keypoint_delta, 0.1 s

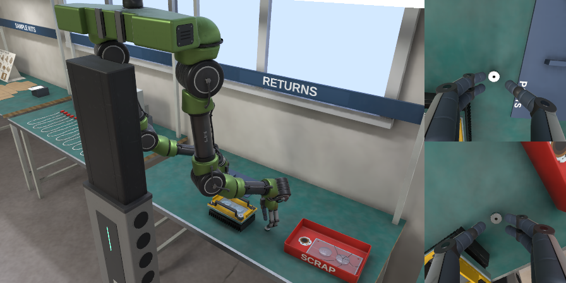R 249 1030 1234, 0 100 0, 34 0 -94, 32, tips 0 -25 145, 12 24 147, -12 24 146. L 43 1031 1517, 0 100 0, 65 0 76, 33, tips 0 26 145, 12 -24 147, -12 -24 147. Base. Camera 1862, 0 45 89, 100 0 0

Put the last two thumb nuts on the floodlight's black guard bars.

R500505501499500504502499495t500499500i500501500m500500500 L501503500503500504497500497t500500500i500499500m500500500 B500500500
